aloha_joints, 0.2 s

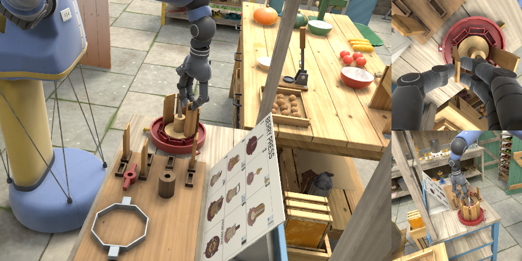R joints -37 133 31 105 -66 30 4, 716 -454 1047, -2 3 -100, -67 74 4, 3, tips 0 -12 176, 15 12 178, -15 14 178. Torso joints 625. Base. Camera 729 -1518 1689, 1 82 -58, 99 6 10
[-0.645, 2.321, 0.547, 1.840, -1.160, 0.521, 0.069, 0.02, 0.000, -0.012, 0.176, 0.015, 0.012, 0.178, -0.015, 0.014, 0.178, 0.625, 0.000, 0.000, 0.000]

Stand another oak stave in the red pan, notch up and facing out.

[-0.654, 2.320, 0.548, 1.837, -1.155, 0.517, 0.086, 0.00, 0.000, -0.001, 0.172, 0.015, 0.004, 0.174, -0.015, 0.006, 0.175, 0.625, 0.000, 0.000, 0.000]
